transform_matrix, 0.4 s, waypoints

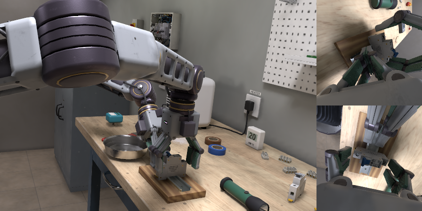R 651 -194 62, -1 0 -100, 100 0 -1, 96. L 648 -134 45, 0 -72 -69, -1 -69 72, 0. Camera 230 -880 402, 45 86 -22, 89 -44 9
right matrix: 0.002 1.000 -0.011 0.651 1.000 -0.002 0.004 -0.194 0.004 -0.011 -1.000 0.062; gripper: 0.096
left matrix: 1.000 -0.008 -0.001 0.648 -0.006 -0.689 -0.725 -0.134 0.005 0.725 -0.689 0.045; gripper: 0.000

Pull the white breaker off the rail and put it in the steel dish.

right matrix: 0.001 1.000 -0.012 0.652 1.000 -0.001 0.004 -0.195 0.004 -0.012 -1.000 0.061; gripper: 0.072
left matrix: 1.000 -0.009 0.000 0.648 -0.006 -0.701 -0.713 -0.134 0.006 0.713 -0.701 0.032
